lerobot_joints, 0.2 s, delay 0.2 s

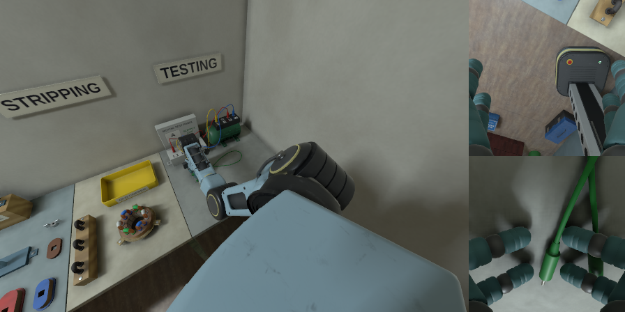R joints 29 -6 31 70 -18 -93 168, 506 -341 -7, 0 2 -100, -97 24 0, 22, tips 19 -19 108, 19 19 109, -19 19 109, -19 -20 109. L joints 95 64 -86 101 -86 98 -52, 474 310 291, 0 0 -100, 0 -100 0, 112, tips 19 66 131, 19 -66 131, -19 -66 131, -19 66 131. Torso joints 786. Base. Head -57 49. Camera 96 -64 663, 36 -55 -76, -84 -55 0
{"right_j1.pos": 29.3, "right_j2.pos": -6.2, "right_j3.pos": 30.9, "right_j4.pos": 69.6, "right_j5.pos": -17.9, "right_j6.pos": -92.9, "right_j7.pos": 167.9, "right_grip.pos": 20, "right_thumb_x.pos": 18.6, "right_thumb_y.pos": -19.5, "right_thumb_z.pos": 108.5, "right_index_x.pos": 18.6, "right_index_y.pos": 19.2, "right_index_z.pos": 108.8, "right_middle_x.pos": -18.6, "right_middle_y.pos": 19.4, "right_middle_z.pos": 109.0, "right_ring_x.pos": -18.6, "right_ring_y.pos": -19.6, "right_ring_z.pos": 109.2, "left_j1.pos": 95.4, "left_j2.pos": 63.9, "left_j3.pos": -86.4, "left_j4.pos": 101.1, "left_j5.pos": -86.0, "left_j6.pos": 97.7, "left_j7.pos": -52.5, "left_grip.pos": 100, "left_thumb_x.pos": 18.6, "left_thumb_y.pos": 66.1, "left_thumb_z.pos": 131.0, "left_index_x.pos": 18.6, "left_index_y.pos": -66.1, "left_index_z.pos": 131.0, "left_middle_x.pos": -18.6, "left_middle_y.pos": -66.1, "left_middle_z.pos": 131.0, "left_ring_x.pos": -18.6, "left_ring_y.pos": 66.1, "left_ring_z.pos": 131.0, "t1.pos": 785.7, "forward.pos": 0.0, "left.pos": 0.0, "turn_left.pos": 0.0, "pan.pos": -56.8, "tilt.pos": 49.1}

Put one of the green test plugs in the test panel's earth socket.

{"right_j1.pos": 30.1, "right_j2.pos": -4.1, "right_j3.pos": 31.4, "right_j4.pos": 67.2, "right_j5.pos": -18.3, "right_j6.pos": -91.7, "right_j7.pos": 167.6, "right_grip.pos": 20, "right_thumb_x.pos": 18.6, "right_thumb_y.pos": -19.1, "right_thumb_z.pos": 109.1, "right_index_x.pos": 18.6, "right_index_y.pos": 19.7, "right_index_z.pos": 109.0, "right_middle_x.pos": -18.6, "right_middle_y.pos": 19.8, "right_middle_z.pos": 109.5, "right_ring_x.pos": -18.6, "right_ring_y.pos": -19.7, "right_ring_z.pos": 109.2, "left_j1.pos": 95.4, "left_j2.pos": 63.8, "left_j3.pos": -86.4, "left_j4.pos": 101.0, "left_j5.pos": -86.0, "left_j6.pos": 97.8, "left_j7.pos": -52.4, "left_grip.pos": 100, "left_thumb_x.pos": 18.6, "left_thumb_y.pos": 66.1, "left_thumb_z.pos": 131.0, "left_index_x.pos": 18.6, "left_index_y.pos": -66.1, "left_index_z.pos": 131.0, "left_middle_x.pos": -18.6, "left_middle_y.pos": -66.1, "left_middle_z.pos": 131.0, "left_ring_x.pos": -18.6, "left_ring_y.pos": 66.1, "left_ring_z.pos": 131.0, "t1.pos": 785.7, "forward.pos": -0.1, "left.pos": -0.1, "turn_left.pos": 0.0, "pan.pos": -56.8, "tilt.pos": 49.1}
